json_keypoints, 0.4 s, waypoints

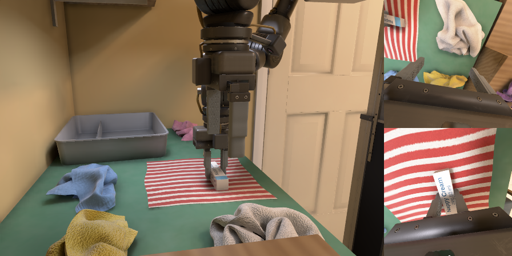R 449 21 21, 0 0 -100, -100 -1 0, 29. L 508 280 191, 0 0 -100, 0 100 0, 110. Base. Camera 623 668 301, -17 -96 -24, -99 17 0
{"right": {"points": [448.6, 20.4, 140.7, 473.0, 20.9, 20.7, 424.1, 20.3, 20.7]}, "left": {"points": [508.0, 279.6, 310.8, 507.8, 344.5, 190.8, 507.8, 214.5, 190.8]}, "base": [0.0, 0.0, 0.000]}

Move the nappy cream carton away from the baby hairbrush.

{"right": {"points": [448.8, 20.5, 140.5, 486.7, 21.1, 20.5, 410.7, 20.3, 20.5]}, "left": {"points": [507.8, 279.3, 310.9, 507.8, 344.3, 190.9, 507.8, 214.3, 191.0]}, "base": [0.1, 0.0, 0.000]}
